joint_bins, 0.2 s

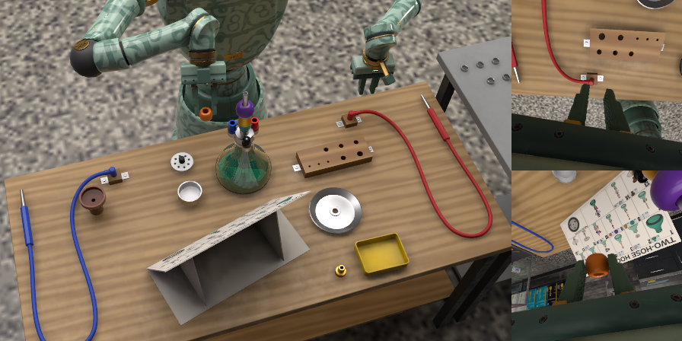R joints 101 42 -74 128 112 -135 -40, 496 -177 368, 61 -14 -78, 21 98 0, 33. L joints 81 60 -64 111 131 -128 -95, 462 304 252, 0 0 -100, -18 -98 0, 22. Torso joints 288. Base. Camera 1535 -417 1719, -51 19 -84, 30 95 3

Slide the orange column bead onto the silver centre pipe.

167 104 112 130 165 125 165 65 128 128 128 128 128 128 128 51 128 128 128 128
